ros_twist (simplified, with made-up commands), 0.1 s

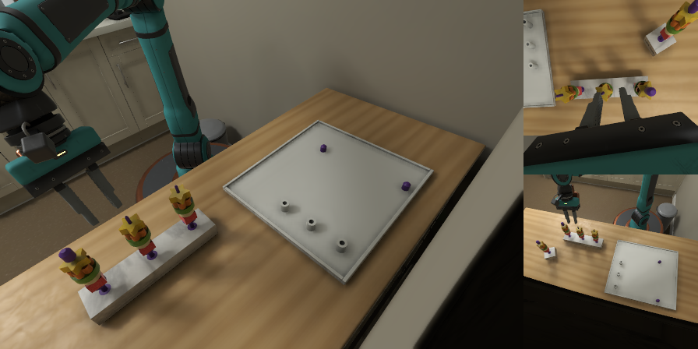R 585 -346 210, 33 8 -94, 24 -97 0, 31. Camera 974 -306 540, -58 42 -70, 63 77 -6

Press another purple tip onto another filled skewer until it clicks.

twist: {linear: {x: -0.005, y: 0.238, z: -0.023}, angular: {x: -0.03, y: 0.07, z: 0.28}}
gripper: {position: 0.031}
